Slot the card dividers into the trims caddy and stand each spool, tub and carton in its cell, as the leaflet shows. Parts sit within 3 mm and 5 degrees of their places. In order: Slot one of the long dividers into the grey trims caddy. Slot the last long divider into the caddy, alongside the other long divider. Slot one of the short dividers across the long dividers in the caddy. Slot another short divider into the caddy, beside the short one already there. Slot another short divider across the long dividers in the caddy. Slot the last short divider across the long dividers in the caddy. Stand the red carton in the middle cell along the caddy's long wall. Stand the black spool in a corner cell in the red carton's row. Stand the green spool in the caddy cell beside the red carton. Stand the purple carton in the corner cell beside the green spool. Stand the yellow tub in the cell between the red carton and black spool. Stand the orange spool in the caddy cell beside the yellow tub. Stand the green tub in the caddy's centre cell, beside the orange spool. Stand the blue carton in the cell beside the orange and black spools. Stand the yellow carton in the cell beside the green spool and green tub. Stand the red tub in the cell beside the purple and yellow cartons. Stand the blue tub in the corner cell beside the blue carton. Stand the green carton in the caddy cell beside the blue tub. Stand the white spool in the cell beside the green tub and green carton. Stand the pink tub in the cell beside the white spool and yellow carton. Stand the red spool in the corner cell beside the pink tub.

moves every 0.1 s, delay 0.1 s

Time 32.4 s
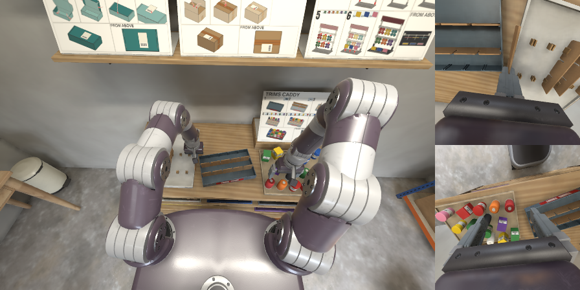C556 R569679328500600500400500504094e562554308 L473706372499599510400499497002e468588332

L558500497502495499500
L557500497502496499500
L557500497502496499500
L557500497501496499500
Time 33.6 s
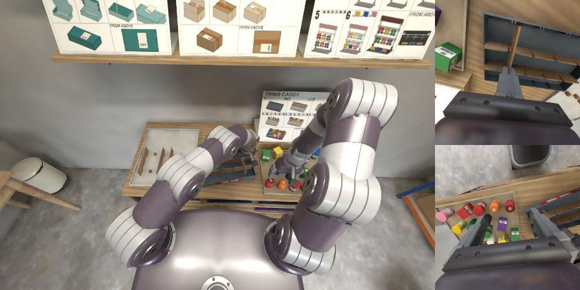C556 R569679328500600500400500504094e562554308 L533706370498599514402500482002e501604321

L499499499
hold
hold
hold
hold
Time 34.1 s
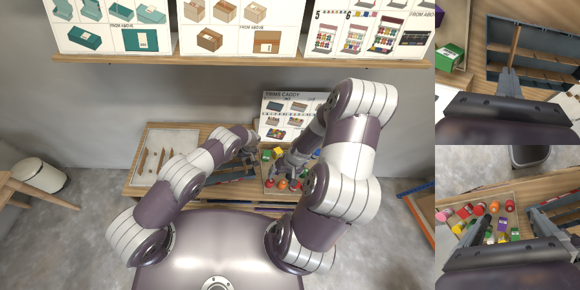C556 R569679328500600500400500504094e562554308 L533707369498599514402501482002e501604321

L498499500
hold
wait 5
L498503498501499500500
L498507498
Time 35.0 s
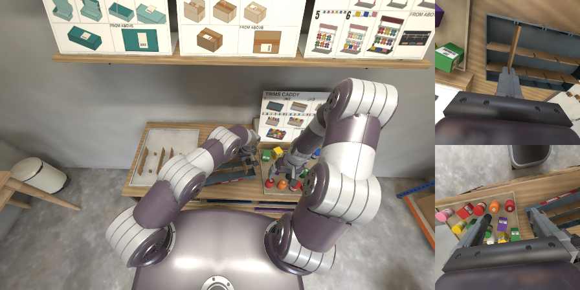C556 R569679328500600500400500504094e562554308 L533707370498599515402501481002e501604321

L498510498502500501500
L499510499
L499511498502500500500
L499509498
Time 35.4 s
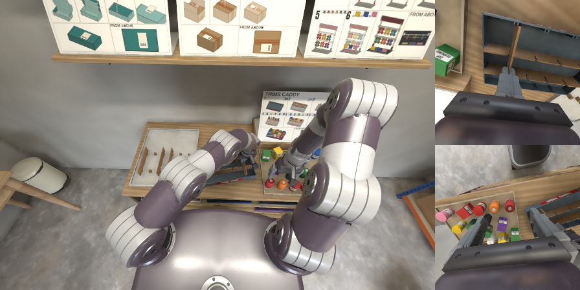C556 R569679328500600500400500504094e562554308 L533711369497599516402500481002e501607321

L499507497
L499505497499500500500
L499504498498500500500
L499503499497500499500
